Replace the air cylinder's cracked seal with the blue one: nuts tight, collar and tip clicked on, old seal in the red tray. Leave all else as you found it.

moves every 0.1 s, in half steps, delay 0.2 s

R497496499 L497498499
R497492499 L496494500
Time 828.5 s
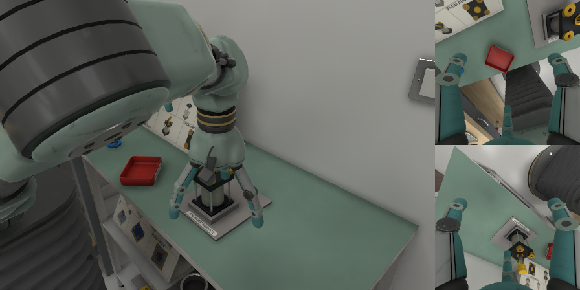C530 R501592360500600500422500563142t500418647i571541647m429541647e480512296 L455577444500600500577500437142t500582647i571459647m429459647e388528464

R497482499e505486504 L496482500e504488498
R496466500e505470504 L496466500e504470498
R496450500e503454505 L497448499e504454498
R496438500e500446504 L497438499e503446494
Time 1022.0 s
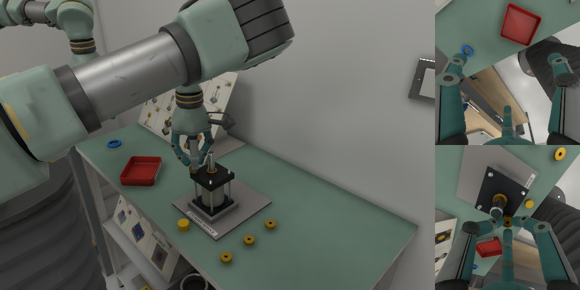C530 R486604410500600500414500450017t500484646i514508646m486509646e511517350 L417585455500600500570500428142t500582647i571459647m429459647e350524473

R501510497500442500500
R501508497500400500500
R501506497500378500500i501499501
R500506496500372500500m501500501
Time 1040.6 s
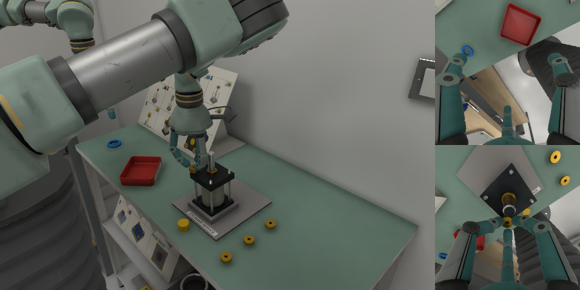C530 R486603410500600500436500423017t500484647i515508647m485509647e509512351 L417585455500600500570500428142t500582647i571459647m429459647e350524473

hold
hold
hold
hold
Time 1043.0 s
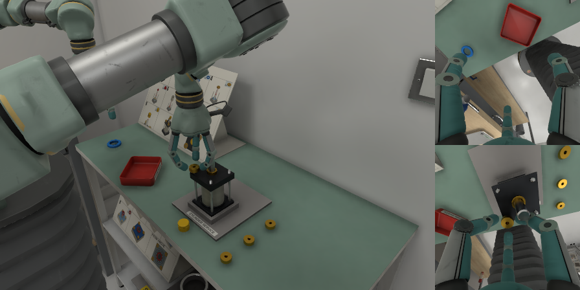C530 R486603410500600500478500402035t500475647i523512646m478514647e509511351 L418585455500600500570500428142t500582647i571459647m429459647e350524473

R501498497500630500500
R501502497500624500500
R501514497500586500500
R498528496500544500500
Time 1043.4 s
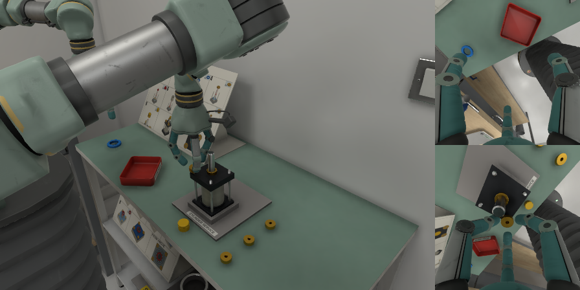C530 R486603410500600500416500446032t500476647i521512646m479512647e509513351 L418585455500600500570500429142t500582647i571459647m429459647e350524473

R498524496
R498514496
R501502497
hold
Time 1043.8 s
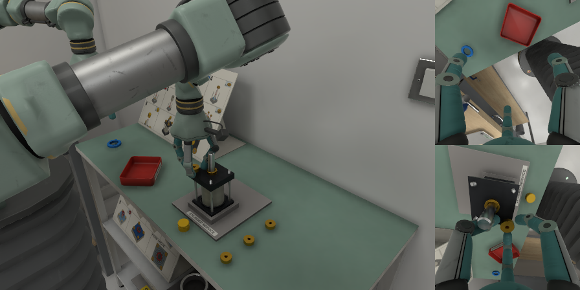C530 R486607410500600500407500463032t500476647i521512646m479512647e510516351 L418585455500600500570500428142t500582647i571459647m429459647e350524473

hold
R500498496500498500500t500504500i497498500m504497500
R500498496500496500500t500505500i496498500m505497500
R501498497500496500500t500505500i496498500m505497500
R499496498500496500500t500505500i496498500m505497499
R499496498500496500500t500501500i496498500m501499499
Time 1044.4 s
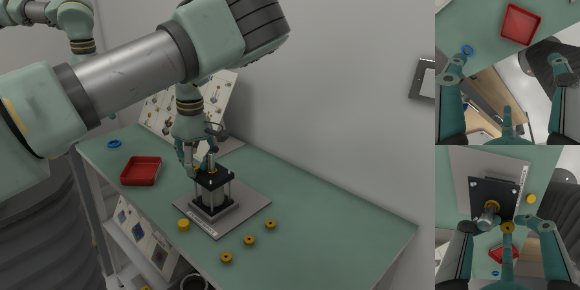C530 R486607410500600500408500462025t500480647i518510646m482510647e510516351 L418585455500600500570500428142t500582647i571459647m429459647e350524473

R498498496500488500500t500503498i496498498m505497497
R500498496502452499500t500506497i492495496m509495496
R500498496502412499500i493496496m510495496
R501496497500384500500m509495496e494492505
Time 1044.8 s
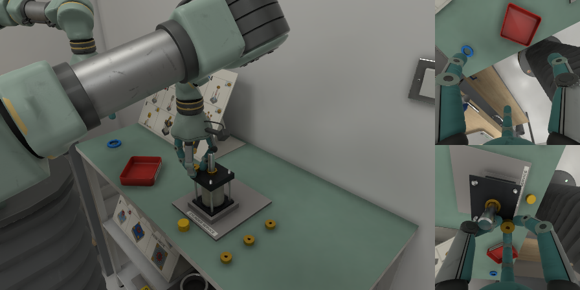C530 R486607410500600500410500457022t500481647i517510647m483510647e510516352 L418585455500600500570500428142t500582647i571459647m429459647e350524473

R499498498500374500500t500507497i492496496m510495495
R499498498501370502500i491495496m511494495
R498496496501378502500t500508496i490494495m512493494
R500492496500414500500
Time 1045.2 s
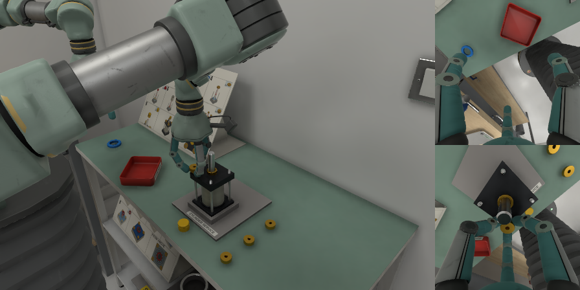C530 R486607410500600500458500409021t500482646i516509646m484509647e509514352 L417585455500600500570500429142t500582647i571459647m429459647e350524473

R500488496i489495495
Rt500508497
Rt500505498i493497496m508495496
hold
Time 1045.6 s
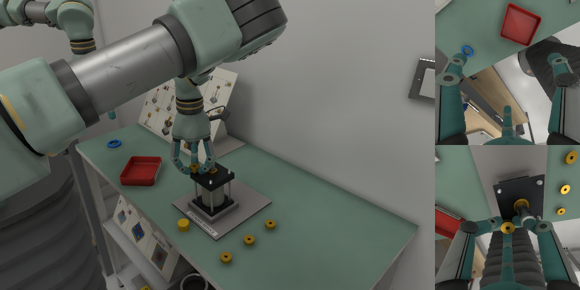C530 R486607410500600500504500400021t500482646i516509646m484509647e509513352 L418585455500600500570500428142t500582647i571459647m429459647e350524473

hold
R501486497
R501474497
R499458498
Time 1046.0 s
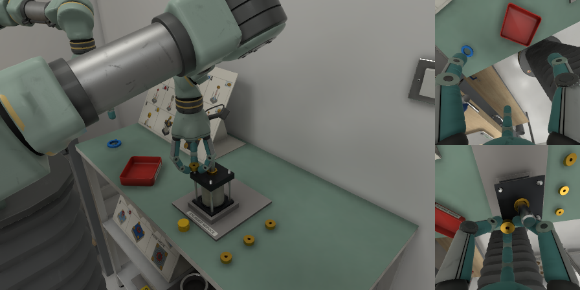C530 R486606410500600500504500400021t500482646i517509646m484509647e508513352 L418585455500600500570500428142t500582647i571459647m429459647e350524473

R498450496501504502500
R501452493501508502500
R504460491500512500500
R510474484500516500500
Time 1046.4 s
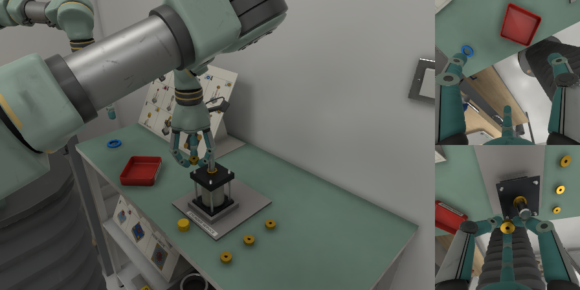C530 R486599410500600500503500400021t500482646i517509646m484509647e508508350 L418585455500600500570500428142t500582647i571459647m429459647e350524473

R511484478500518500500
R515492472500518500500
R516494471500516500500
R518496470500516500500
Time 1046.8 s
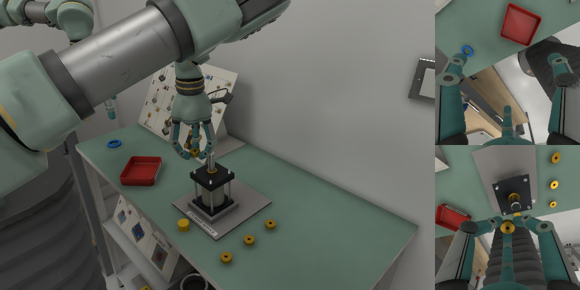C530 R488595408500600500494500400021t500482646i517509646m484509647e509506346 L418585455500600500570500429142t500582647i571459647m429459647e350524473

R519496467500518500500
R525498462500522500500
R530498453500526500500e514494461
R535498446500530500500e517494450
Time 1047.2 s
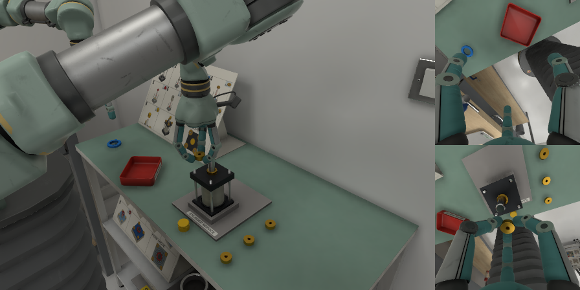C530 R491595403500600500483500401021t500482646i517509646m484509647e512506340 L418585455500600500570500428142t500582647i571459647m429459647e350524473

R538496439500534500500
R539496437500536500500
R541498436500536500500
R539504437500536500500e521516437
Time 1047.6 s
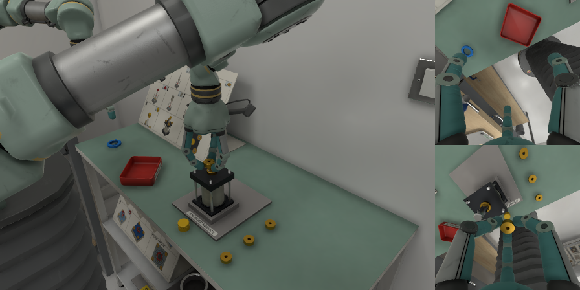C530 R498595393500600500465500406021t500482646i517509646m484509647e515504330 L418585455500600500570500428142t500582647i571459647m429459647e350524473

R536510440497536499500e524530438
R534518444497538499500
R532528449498538501500e521544450
R529538456500536500500e520550456
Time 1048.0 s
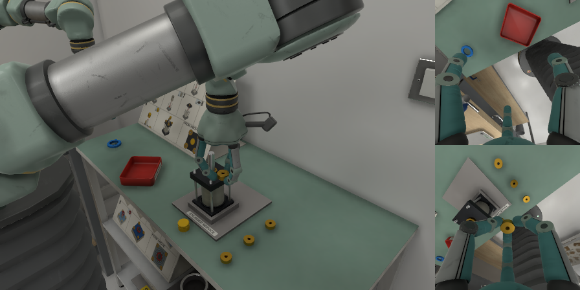C530 R505596383500600500444500417021t500482646i517509646m484509647e519508318 L418585455500600500570500428142t500582647i571459647m429459647e350524473

R526548459500536500500e518554461
R524556460499536498500e514548470
R523558461499538498500
R521558462499536498500
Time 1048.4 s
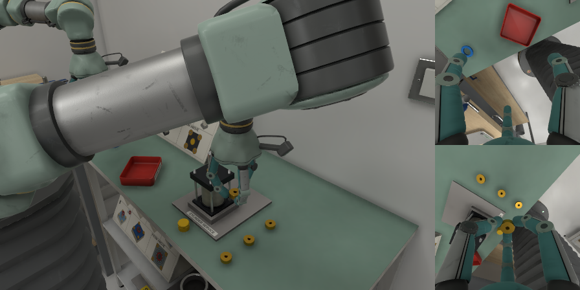C530 R511604375499600500427499432021t500482646i517509646m484509647e522517311 L418585455500600500570500429142t500582647i571459647m429459647e350524473

R522556464502536499500e509548470
R522554464502534499500e508556469
R519548467500532500500e507552474
R516542471500526500500
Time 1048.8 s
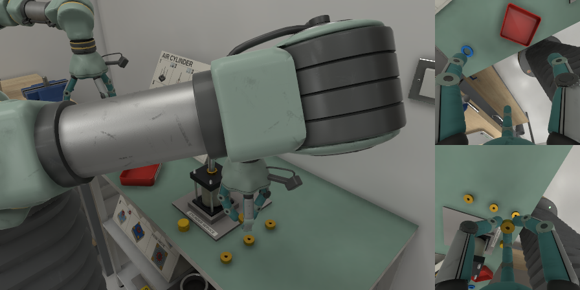C530 R515614369500600500413500450021t500482646i517509646m484509647e524525305 L418585455500600500570500428142t500582647i571459647m429459647e350524473

R513534477500522500500
R510530481502518499500
R509526482499518498500
R509526482499516498500
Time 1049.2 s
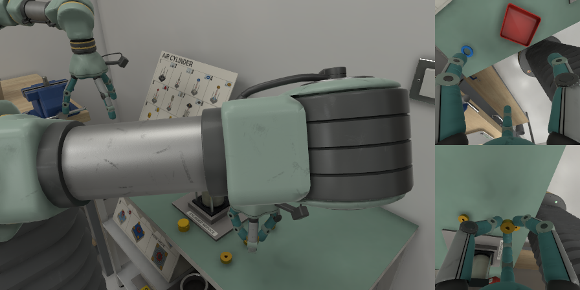C530 R518622364500600500407500465021t500482646i517509646m484509647e525531301 L418585455500600500570500428142t500582647i571459647m429459647e350524473

R510528484500516500500
R508534485500514500500
R505538488500512500500
R503540492
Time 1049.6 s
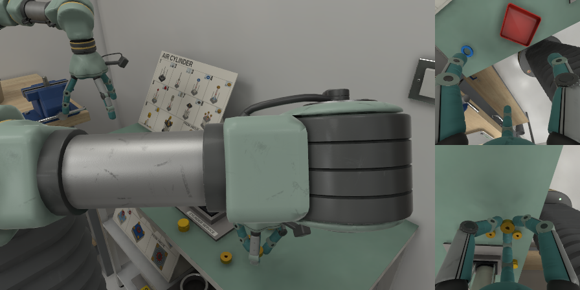C530 R520628361500600500403500474021t500482646i517509646m484509647e525535299 L418585455500600500570500428142t500582647i571459647m429459647e350524473

R500538496
R499532498
R497522499
R497510499
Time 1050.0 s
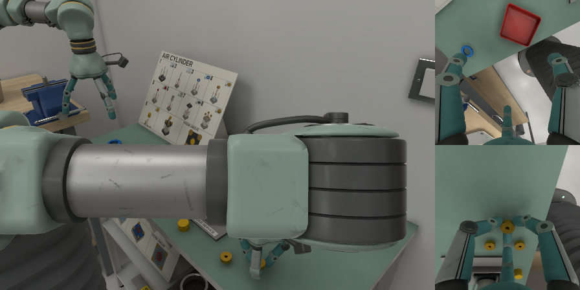C530 R521635360500600500402500478021t500482646i517509646m484509647e525539300 L418585455500600500570500428142t500582647i571459647m429459647e350524473

Rt500506498i493497498m508496497
Rt500507497i492496497m508496496
Rt500508497i490495496m509495496
R498502496500500500500t500509496i489495495m510494495
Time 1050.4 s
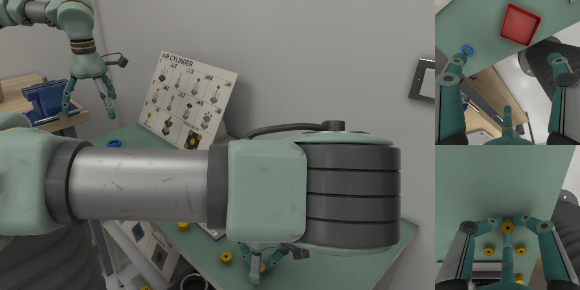C530 R521637360500600500402500478021t500482646i517509646m485509646e525540301 L418585455500600500570500428142t500582647i571459647m429459647e350524473

Rt500506498i492496497m508496497
Rt500502499i497499499m503498499
R498500496t500499500i501500500m499500500
Rt500497500i502501500m498501500
R497496499t500497500i503502500m497502500
R497486499t500496500i504503500m496502500
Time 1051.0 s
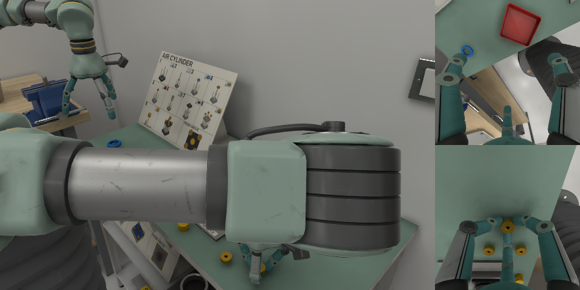C530 R521637360500600500402500478023t500480646i518509646m483510646e525540300 L418585455500600500570500428142t500582647i571459647m429459647e350524473

R497474499t500486500i512507500m487507500
R496454502500502500500t500480500i517510500m482510500
R494440505500504500500t500475500i521513500m478513500
R490436515500510500500t500475500i523514500m477514500
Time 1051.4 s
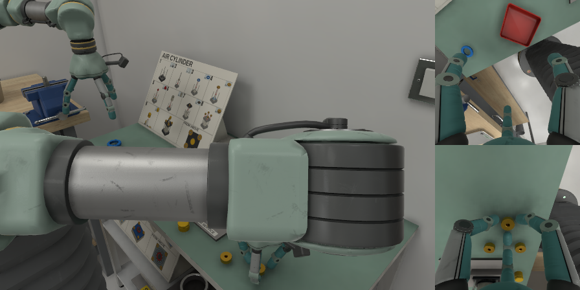C530 R521633360500600500402500479049t500467646i528516646m473516646e525538299 L418585455500600500570500428142t500582647i571459647m429459647e350524473

R487442523500516500500t500482500m482510500e500468513
R485450528500518500500i510506500e500472527
R483456532500520500500t500496500
R479456538500524500500
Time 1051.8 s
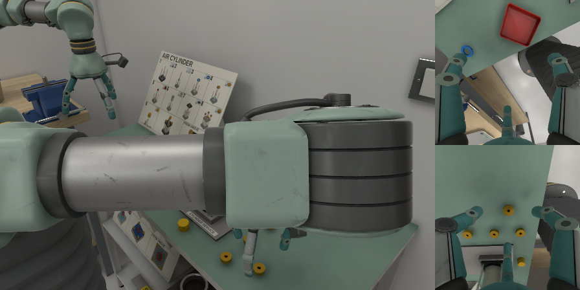C530 R519623364500600500401500487100t500442646i550529647m450529647e525533301 L418585455500600500570500429142t500582647i571459647m429459647e350524473

R477454542500528500500
R473448548500532500500
R472444551500534500500
R471444553500534500500
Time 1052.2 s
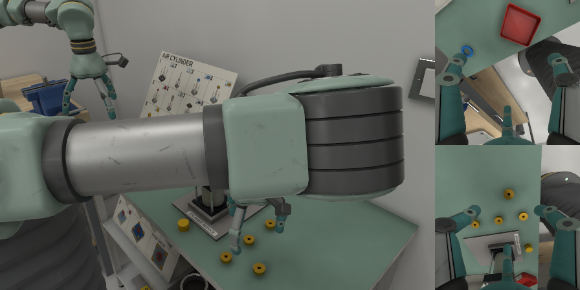C530 R515615371500600500400500503102t500441647i551530647m449529646e525529306 L418585455500600500570500428142t500582647i571459647m429459647e350523473

R472444555500536500500
R474444554500536500500
R471442553500536500500
R471444553500534500500
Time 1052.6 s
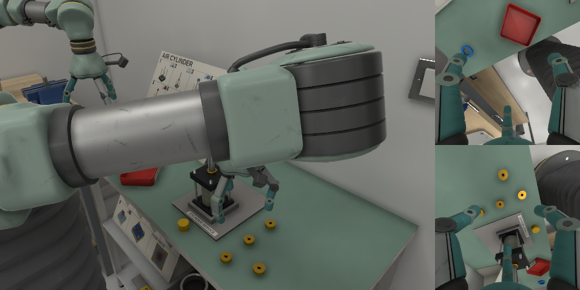C530 R511606381500600500403500525102t500441647i551530647m448529646e524525315 L418585455500600500570500428142t500582647i571459647m429459647e350523473

R471444553500534500500
R471450553500534500500
R471456556500536500500
R470466559501534502500
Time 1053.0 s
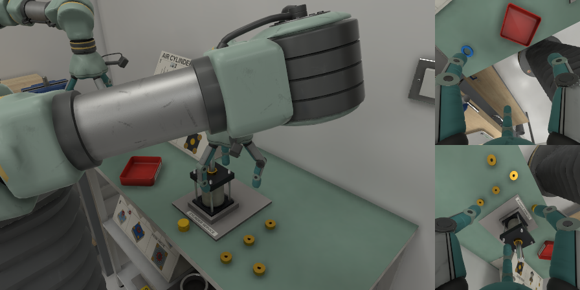C530 R506596391500600500411500545102t500441647i551530647m448529646e522520324 L418585455500600500570500428142t500582647i571459647m429459647e350523473

R469474561501534502500e478486566
R468484560500532500500e478494566
R471490556500530500500
R475494547500524500500
